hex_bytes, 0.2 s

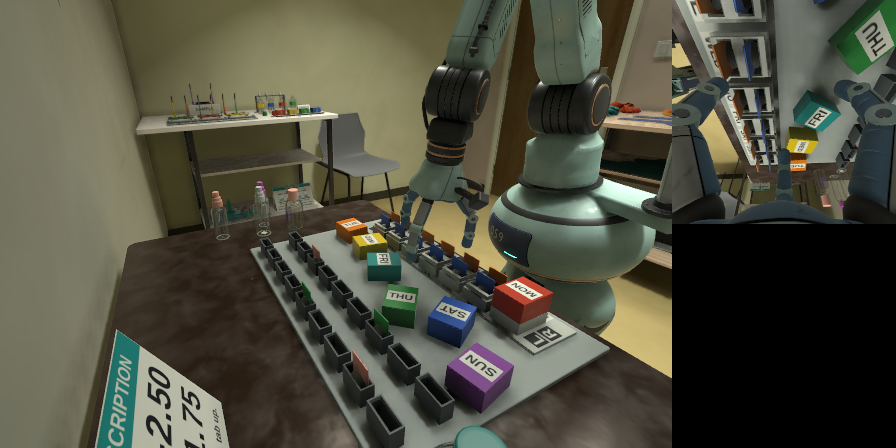R 161 278 566, -7 99 10, -99 -8 9, 121, tips 0 -72 147, 58 33 147, -58 34 147. Base. Camera 376, -1 40 92, 100 3 0

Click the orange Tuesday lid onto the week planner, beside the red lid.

62F97F850841834A532D0800819800800800800800800800800800800
